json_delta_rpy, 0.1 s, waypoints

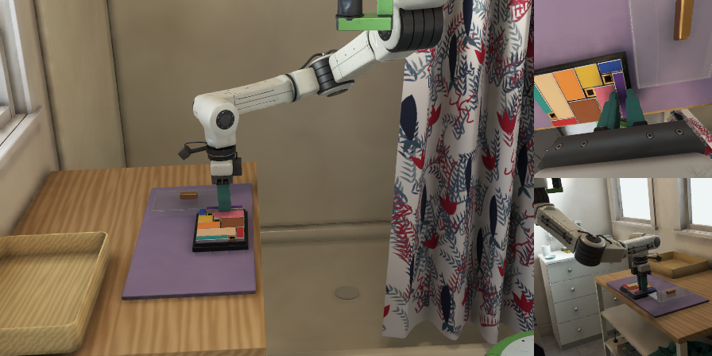R 749 -49 50, 0 0 -100, 18 -98 0, 16. Base. Camera 380 1523 792, 15 -91 -39, -99 -15 -4

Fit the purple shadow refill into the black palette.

{"arm": {"position": {"x": 0.3, "y": 0.1, "z": 0.5}, "rotation": {"roll": 0.1, "pitch": 0.2, "yaw": 0.6}, "grip": 0.28}}
